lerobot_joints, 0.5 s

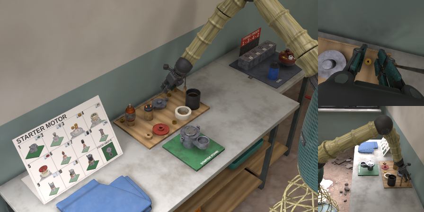R joints 135 40 -4 103 69 29 111, 741 -621 63, 36 -37 -86, -71 -70 0, 32. Torso joints 611. Camera 689 1177 1358, 4 -78 -62, -100 -5 0
{"j1.pos": 134.9, "j2.pos": 40.1, "j3.pos": -3.8, "j4.pos": 103.0, "j5.pos": 69.4, "j6.pos": 28.7, "j7.pos": 110.5, "grip.pos": 29, "t1.pos": 610.5}

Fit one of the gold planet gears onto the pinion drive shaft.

{"j1.pos": 131.8, "j2.pos": 41.3, "j3.pos": -2.1, "j4.pos": 102.2, "j5.pos": 65.3, "j6.pos": 29.2, "j7.pos": 113.7, "grip.pos": 29, "t1.pos": 610.6}
